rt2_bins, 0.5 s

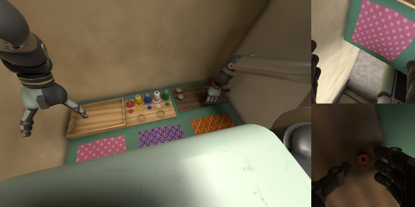R 442 -466 847, 0 0 -100, -97 26 0, 33, tips 0 -26 145, 23 24 147, 0 24 146, -23 24 146. L 314 287 1148, -31 29 -91, 25 -89 -37, 126, tips 0 76 145, 23 -74 147, 0 -74 147, -23 -74 147. Base. Head -12 60. Camera 117 -15 1490, 49 -10 -87, -21 -98 0

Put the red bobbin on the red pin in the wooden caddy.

0 128 128 119 129 126 128 188 128 128 128 128 128 128 128 128 128 128 128 128 128 128 128 128 128 128 0 128 128 128 128 128 128 128 128 128 128 128 128 128 128 128 128 128
